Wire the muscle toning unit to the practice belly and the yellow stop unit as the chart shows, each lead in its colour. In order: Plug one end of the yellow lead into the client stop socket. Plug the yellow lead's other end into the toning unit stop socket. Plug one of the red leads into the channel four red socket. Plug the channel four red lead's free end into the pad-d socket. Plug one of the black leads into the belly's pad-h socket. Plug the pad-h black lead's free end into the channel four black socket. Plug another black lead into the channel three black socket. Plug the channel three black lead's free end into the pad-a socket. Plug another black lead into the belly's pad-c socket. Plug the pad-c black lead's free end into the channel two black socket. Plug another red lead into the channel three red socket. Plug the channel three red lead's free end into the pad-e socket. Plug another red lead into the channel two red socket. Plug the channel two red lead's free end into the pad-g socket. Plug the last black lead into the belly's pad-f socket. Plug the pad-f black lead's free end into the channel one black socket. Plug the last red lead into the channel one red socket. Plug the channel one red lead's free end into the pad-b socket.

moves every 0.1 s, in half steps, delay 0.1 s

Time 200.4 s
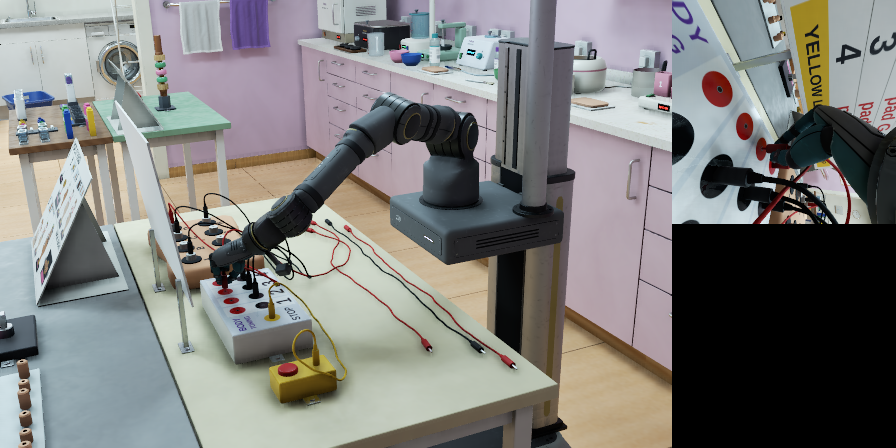C519 R442652599476584548404484479000t510529605i514546606m505538553e530581632

R502512504498500508500
hold
hold
R500508502
hold
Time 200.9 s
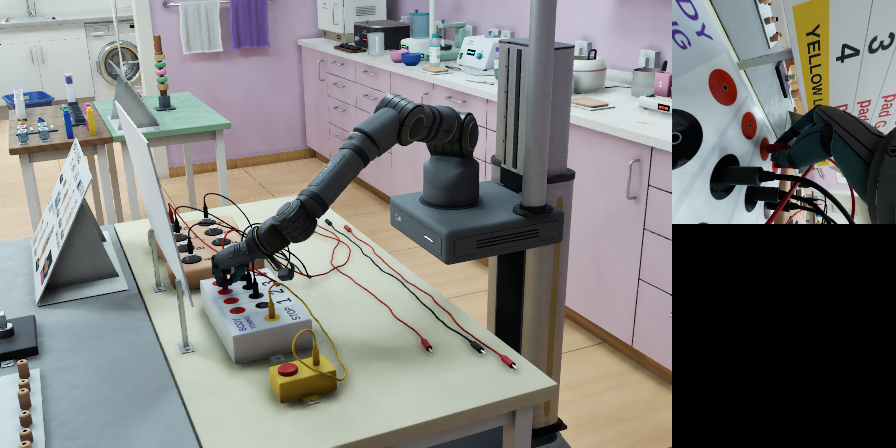C519 R442653599472583548404480479000t509530605i514547606m505538553e531581632

hold
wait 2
R500504502t503510497i502489496
R500498502500500498500t501500500i500499500
R498490500502500486500t500499500i500501500
R496480500503500474500t500498500i500501500
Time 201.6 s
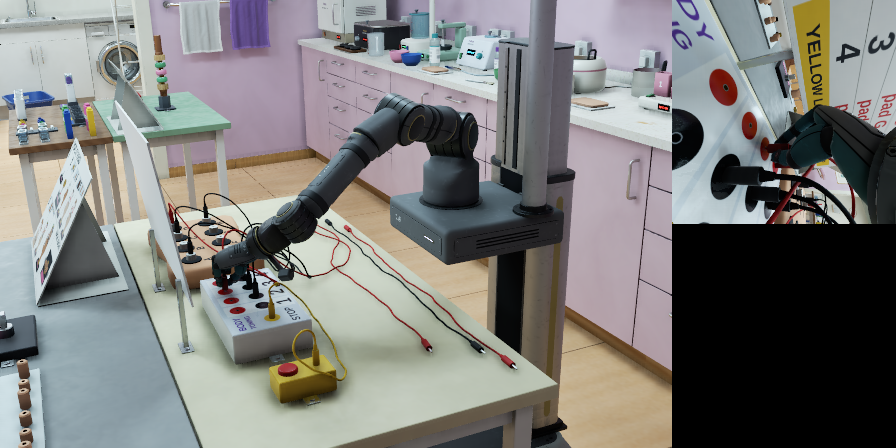C519 R442653599472583548404480479001t509529605i513549607m505538553e531581632

R494468500503500468500t500498500i500501500
R496460500501498468500t500498500i499503500
R498468500501498478500t502495499i498511499m500499503
Rt503496499m500500505
Rt503499499i499507498m500500503
